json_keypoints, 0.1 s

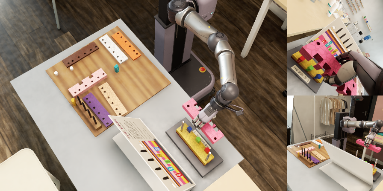R 583 -417 243, -6 1 -100, 1 -100 -1, 50, tips 12 8 104, 17 70 106, 4 70 105, -11 70 102. Base. Camera 882 -912 1576, -37 24 -90, 58 81 -2
{"arm": {"points": [591.1, -417.9, 363.1, 583.0, -382.5, 243.6, 583.7, -452.1, 243.2], "thumb": [12.2, 7.7, 104.4], "index": [17.0, 69.6, 105.6], "middle": [3.8, 70.0, 105.4], "ring": [-10.7, 70.1, 101.9]}, "base": [0.0, 0.0, 0.000]}

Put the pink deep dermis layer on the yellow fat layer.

{"arm": {"points": [599.8, -418.4, 352.9, 592.1, -390.2, 233.3, 592.9, -444.8, 232.9], "thumb": [12.5, 32.8, 100.4], "index": [17.5, 55.6, 103.4], "middle": [3.3, 62.7, 104.0], "ring": [-10.4, 67.3, 102.3]}, "base": [0.3, 0.0, 0.000]}
